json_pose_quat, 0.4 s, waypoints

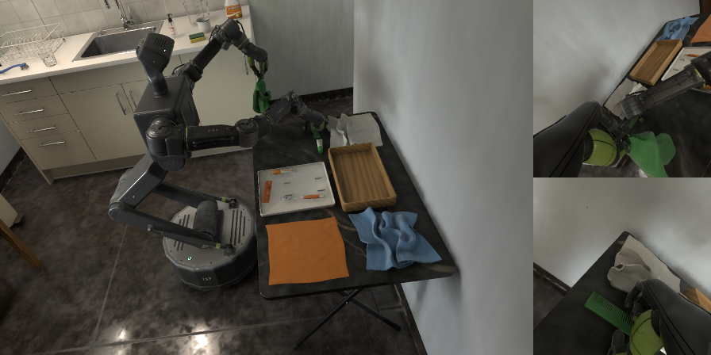R 626 102 -1, -1 0 -100, 100 6 -1, 24, tips 17 20 106, 17 74 108, 7 43 74, -10 41 65, -22 39 59. L 411 141 295, -1 1 -100, -94 33 1, 0, tips 15 -43 124, 17 -57 127, 4 -42 123, -12 -47 122, -28 -49 109. Base. Camera 547 -1335 1029, -10 74 -66, 99 0 -15
{"right": {"position": [0.626, 0.102, -0.001], "rotation": [0.001, -0.684, -0.729, 0.003], "gripper": 0.024, "thumb": [0.017, 0.020, 0.106], "index": [0.017, 0.074, 0.108], "middle": [0.007, 0.043, 0.074], "ring": [-0.010, 0.041, 0.065], "little": [-0.022, 0.039, 0.059]}, "left": {"position": [0.411, 0.141, 0.295], "rotation": [0.000, 0.577, -0.817, -0.004], "gripper": 0.000, "thumb": [0.015, -0.043, 0.124], "index": [0.017, -0.057, 0.127], "middle": [0.004, -0.042, 0.123], "ring": [-0.012, -0.047, 0.122], "little": [-0.028, -0.049, 0.109]}, "base": [0.000, 0.000, 0.000]}

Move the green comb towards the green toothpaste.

{"right": {"position": [0.625, 0.096, 0.050], "rotation": [0.001, -0.672, -0.741, 0.004], "index": [0.017, 0.074, 0.107], "ring": [-0.010, 0.040, 0.066], "little": [-0.021, 0.039, 0.059]}, "left": {"thumb": [0.017, -0.059, 0.117], "index": [0.019, -0.036, 0.120], "ring": [-0.012, -0.048, 0.122], "little": [-0.027, -0.049, 0.109]}}
